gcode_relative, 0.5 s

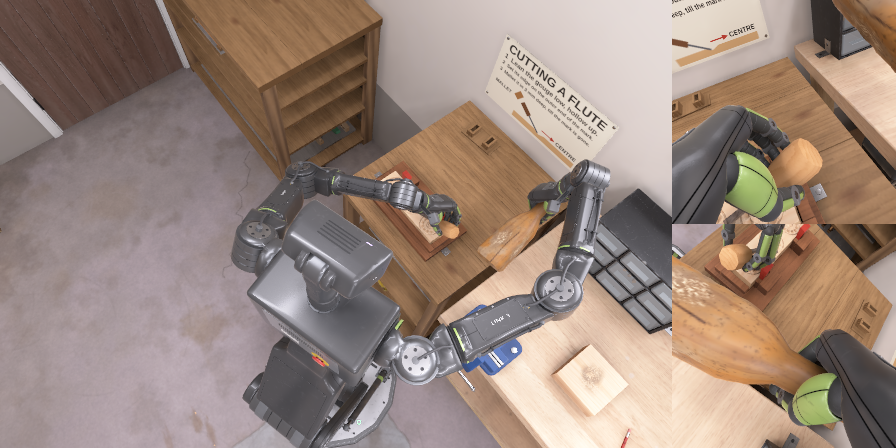R 579 -303 1094, -13 -39 -91, 21 89 -41, 0, tips 14 49 120, 21 50 124, 3 47 122, -12 47 122, -28 49 109. L 469 -100 983, -11 -39 -91, -93 35 -4, 32, tips 15 -22 124, 23 -70 126, 4 -68 125, -13 -65 122, -27 -65 109. Base. Camera -173 -203 2278, 33 26 -91, 59 -81 -2

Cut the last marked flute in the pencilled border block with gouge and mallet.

T1 G91 G1 X10.8 Y46.2 Z-38.4 A3.1 B-2.4 C-10.7 S0.3
T2 G91 G1 X0.3 Y-0.4 Z-0.6 A0.0 B0.0 C0.0 S17.0
T2 M100 (thumb) 1.3 0.0 0.0
